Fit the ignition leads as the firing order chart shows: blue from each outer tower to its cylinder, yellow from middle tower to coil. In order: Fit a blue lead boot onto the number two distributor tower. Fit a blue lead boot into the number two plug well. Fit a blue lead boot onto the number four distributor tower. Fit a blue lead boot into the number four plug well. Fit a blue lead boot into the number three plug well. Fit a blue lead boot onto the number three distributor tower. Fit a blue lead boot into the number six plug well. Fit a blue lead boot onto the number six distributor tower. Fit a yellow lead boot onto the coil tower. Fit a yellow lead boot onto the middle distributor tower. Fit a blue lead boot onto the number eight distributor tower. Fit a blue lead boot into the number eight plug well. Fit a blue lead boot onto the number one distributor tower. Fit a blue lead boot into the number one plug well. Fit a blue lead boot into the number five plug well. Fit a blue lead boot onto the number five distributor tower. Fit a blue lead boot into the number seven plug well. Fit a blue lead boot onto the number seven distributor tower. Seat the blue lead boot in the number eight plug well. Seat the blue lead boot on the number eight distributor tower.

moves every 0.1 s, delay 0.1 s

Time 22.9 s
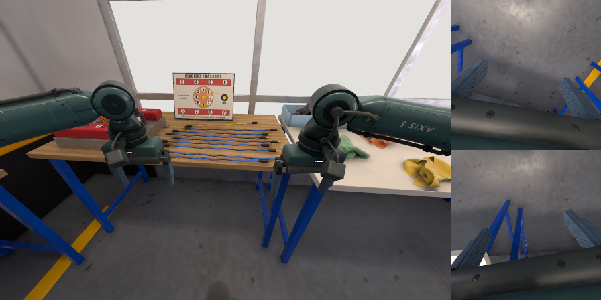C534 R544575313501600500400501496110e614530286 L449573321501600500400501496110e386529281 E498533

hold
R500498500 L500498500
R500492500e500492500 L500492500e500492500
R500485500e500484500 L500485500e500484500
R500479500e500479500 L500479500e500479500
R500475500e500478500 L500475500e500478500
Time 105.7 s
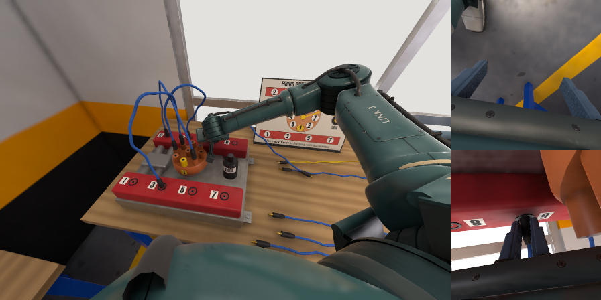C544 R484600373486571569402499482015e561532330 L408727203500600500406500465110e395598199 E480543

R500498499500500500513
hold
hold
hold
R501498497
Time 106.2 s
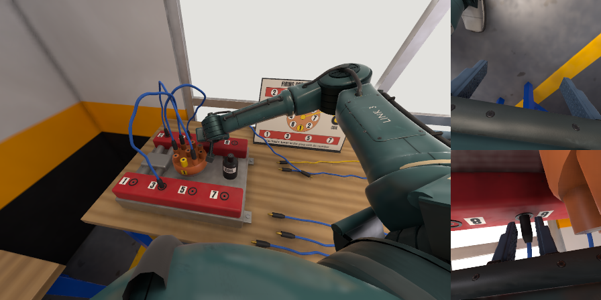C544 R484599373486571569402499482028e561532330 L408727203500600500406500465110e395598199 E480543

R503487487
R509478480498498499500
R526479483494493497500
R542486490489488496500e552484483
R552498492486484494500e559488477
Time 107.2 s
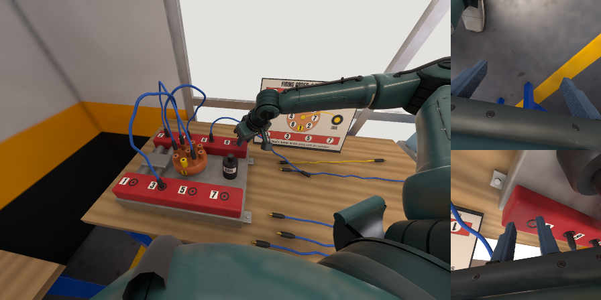C544 R522597358484594532419506442031e600527313 L408727203500600500406500465110e395598199 E480543

R556520476483483483500
R558518478483483482500
R560516483483484481500
R561514489484486480500e507512495
R562512495484487480500
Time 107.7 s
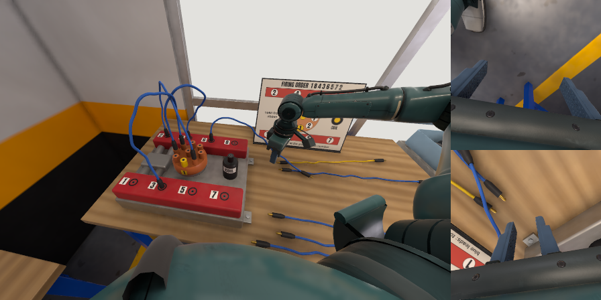C544 R550606348507600503441507419031e607530307 L408727203500600500406500465110e395598199 E480543

R559512500485488481500
R546514503487491484500
R530514504491494488500
R515509503496497493500
R505503501
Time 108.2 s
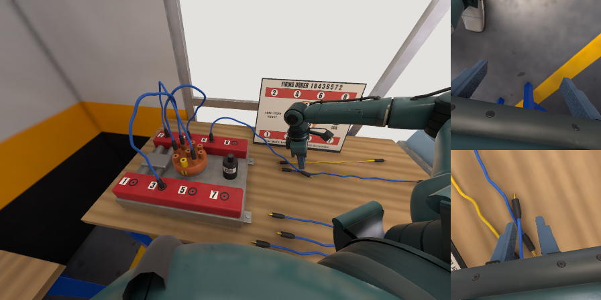C544 R577613348539591483460499408031e606534309 L408727203500600500406500465110e395598199 E480543

R501499501500500499500
hold
hold
R500500500
R500501500500500500495
R505508501500500498500
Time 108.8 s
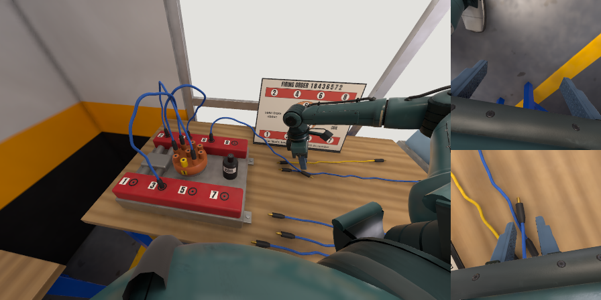C544 R578613348540590482460500408029e605534309 L408727203500600500406500465110e395598199 E480543

R512518502499500496500e498510503
R516524501498500496500e499515502
R515525499
R511521498500500499500
R508517497500500499475
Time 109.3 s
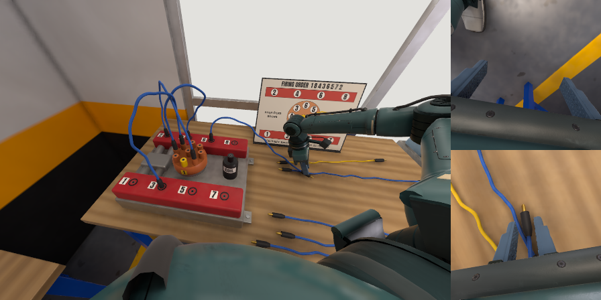C544 R584625348544587480460500408026e605540310 L408727203500600500406500465110e395598199 E480543

R504511498
hold
hold
hold
hold
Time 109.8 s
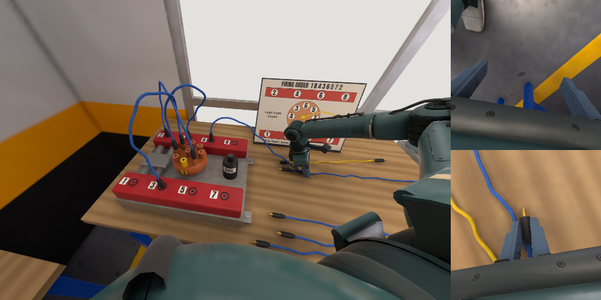C544 R586627348545587481460500408015e605541310 L408727203500600500406500465110e395598199 E480543

hold
hold
R493486501501500502500
R484472502502500506500
R466469503505500514500
R449474504509499521500
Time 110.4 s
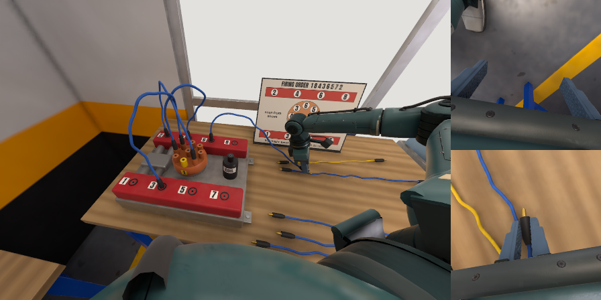C544 R577618348535593485460500408015e608538307 L408727203500600500406500465110e395598199 E480543

R441477506510499524500
R438477506510499524500e502493497
R438477507510499524500
R439477507510499524500
R439477507510499525500
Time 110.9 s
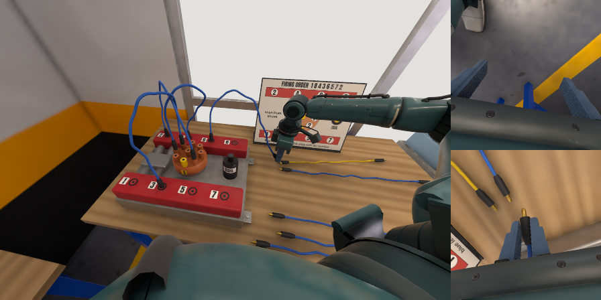C544 R544605351491600503462500407015e609536306 L408727203500600500406500465110e395598199 E480543

R439475508510499525500
R440473508509499523500
R440472509509499522500e490497510
R441472509509499521500e486496513
R441472508508499519500
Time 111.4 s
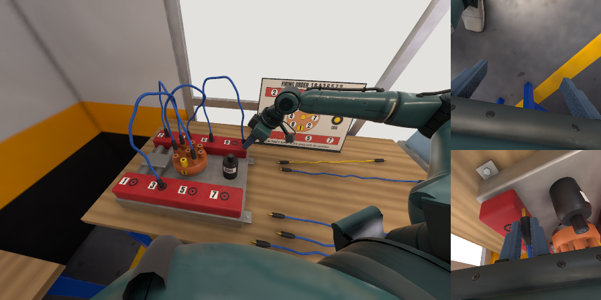C544 R514592355454587518464500407015e606536309 L408727203500600500406500465110e395598199 E480543

R442474506506499516500
R442476505505499513500
R442480503504499509500e466495523
R442487501503499505500e458491524
R451497498
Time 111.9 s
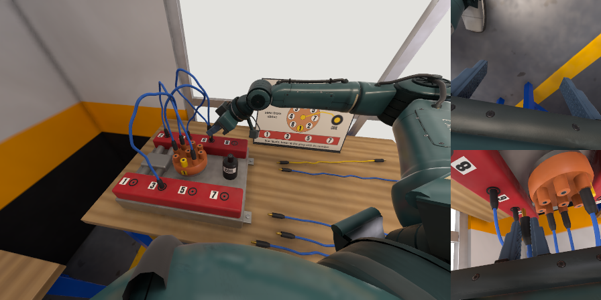C544 R479579357434571524466500406015e587533322 L408727203500600500406500465110e395598199 E480543

R464504496500500501500
R482505497
hold
R500501500
hold
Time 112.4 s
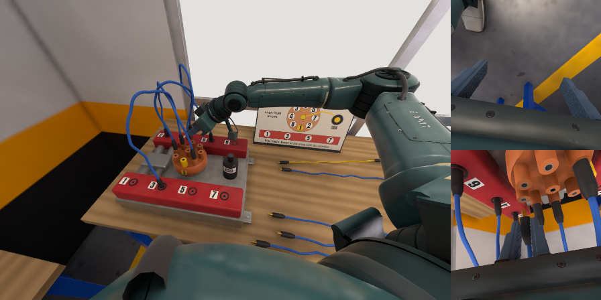C544 R469580356433570524466500406015e579533326 L408727203500600500406500465110e395598199 E480543

hold
hold
hold
R500504498
R499508497
R499508498
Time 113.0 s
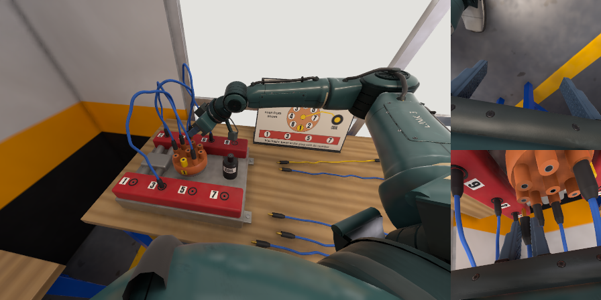C544 R469581355433570524466500406015e579534326 L408727203500600500406500465110e395598199 E480543

R499506500
R500507500
R500509500
R500506500
hold
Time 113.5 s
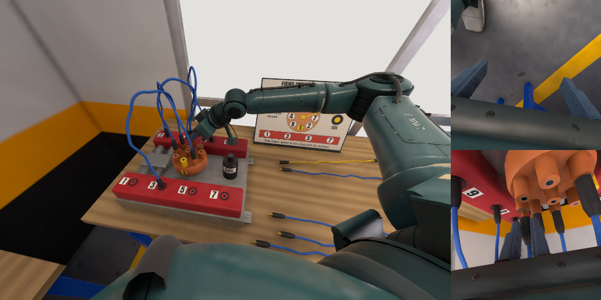C544 R469585355433570524466500406015e579535326 L408727203500600500406500465110e395598199 E480543

hold
R501509500
R501515500
R501517500
R501518500
